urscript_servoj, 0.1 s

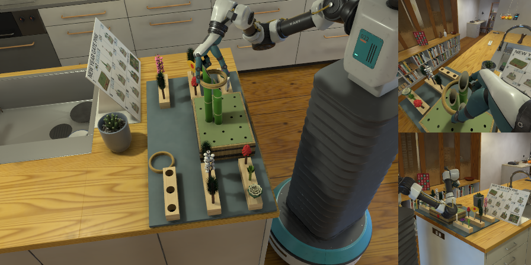R joints 27 46 125 62 -87 56, 488 -267 289, 10 57 -82, 98 -17 0, 62, tips 15 -5 125, 15 98 126, 6 45 63, -10 43 56, -22 42 51. Torso joints 448. Base. Camera 987 550 1054, -32 -60 -74, -85 52 -6
servoj([0.4672, 0.8109, 2.1769, 1.0799, -1.5265, 0.9727])
rq_move(91)
set_thumb([0.015, -0.005, 0.125])
set_index([0.015, 0.098, 0.126])
set_middle([0.006, 0.045, 0.063])
set_ring([-0.010, 0.043, 0.056])
set_little([-0.022, 0.042, 0.051])
set_torso([0.448])
set_base([0.000, 0.000, 0.0000])

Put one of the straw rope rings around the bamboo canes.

servoj([0.3835, 0.8055, 2.1782, 1.0425, -1.4582, 0.9461])
rq_move(131)
set_thumb([0.015, 0.006, 0.127])
set_index([0.015, 0.086, 0.128])
set_ring([-0.011, 0.042, 0.056])
set_little([-0.021, 0.042, 0.051])
set_base([0.000, 0.000, -0.0001])
